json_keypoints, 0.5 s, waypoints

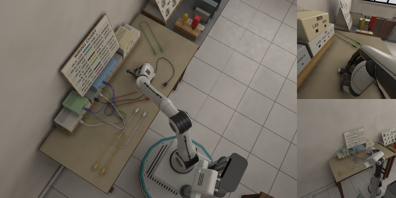R 636 -369 -2, 44 -6 -89, -13 -99 0, 5, tips 25 46 154, 25 83 156, 9 62 93, -14 58 83, -30 58 75. Base. Camera 204 416 1973, 13 -31 -94, -85 -52 6
{"arm": {"points": [582.7, -361.5, 104.8, 637.7, -356.3, -2.4, 634.5, -381.2, -2.3], "thumb": [24.8, 46.2, 153.8], "index": [25.5, 83.1, 156.2], "middle": [9.1, 62.2, 92.8], "ring": [-13.7, 57.9, 82.7], "little": [-30.2, 57.6, 74.6]}, "base": [0.0, 0.0, 0.000]}

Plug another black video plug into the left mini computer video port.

{"arm": {"points": [575.2, -368.3, 122.9, 629.9, -365.7, 15.6, 627.4, -385.6, 15.7], "thumb": [24.8, 53.3, 151.9], "index": [26.5, 77.1, 154.3], "middle": [9.1, 63.2, 90.8], "ring": [-14.3, 61.3, 80.1], "little": [-30.7, 59.5, 72.5]}, "base": [-0.1, -0.3, 0.000]}
